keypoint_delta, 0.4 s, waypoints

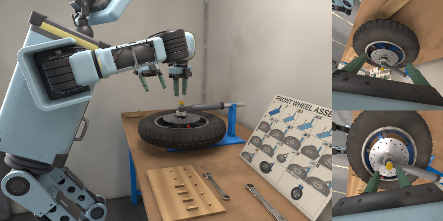R 64 196 1106, -1 100 1, 69 0 72, 45. L -57 189 1241, 35 86 -36, 72 0 70, 110. Base. Camera 449, 0 25 97, 100 2 0

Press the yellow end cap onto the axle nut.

R475448471492500490513498512 L500500500 B500500500
